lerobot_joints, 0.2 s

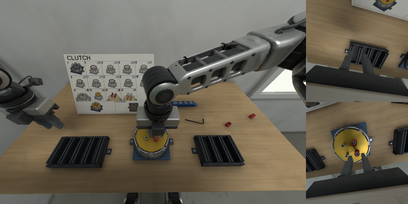R joints 102 17 -102 123 95 -77 104, 283 -12 975, 0 0 -100, 1 -100 0, 26. L joints 22 90 -22 128 90 -90 38, 310 360 982, 0 0 -100, 0 -100 0, 30. Torso joints 438. Base. Head 0 47. Camera 120 0 1310, 68 0 -73, 0 -100 0
{"right_j1.pos": 102.1, "right_j2.pos": 16.6, "right_j3.pos": -102.0, "right_j4.pos": 123.4, "right_j5.pos": 95.0, "right_j6.pos": -76.6, "right_j7.pos": 104.2, "right_grip.pos": 24, "left_j1.pos": 21.9, "left_j2.pos": 89.6, "left_j3.pos": -21.9, "left_j4.pos": 127.6, "left_j5.pos": 89.8, "left_j6.pos": -90.5, "left_j7.pos": 37.6, "left_grip.pos": 27, "t1.pos": 437.6, "forward.pos": 0.0, "left.pos": 0.0, "turn_left.pos": 0.0, "pan.pos": 0.1, "tilt.pos": 47.0}

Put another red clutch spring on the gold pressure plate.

{"right_j1.pos": 101.8, "right_j2.pos": 23.5, "right_j3.pos": -103.5, "right_j4.pos": 126.3, "right_j5.pos": 93.4, "right_j6.pos": -76.5, "right_j7.pos": 100.4, "right_grip.pos": 29, "left_j1.pos": 22.0, "left_j2.pos": 89.5, "left_j3.pos": -21.8, "left_j4.pos": 127.6, "left_j5.pos": 89.7, "left_j6.pos": -90.7, "left_j7.pos": 37.7, "left_grip.pos": 27, "t1.pos": 437.5, "forward.pos": 0.0, "left.pos": 0.0, "turn_left.pos": 0.0, "pan.pos": 0.1, "tilt.pos": 47.0}
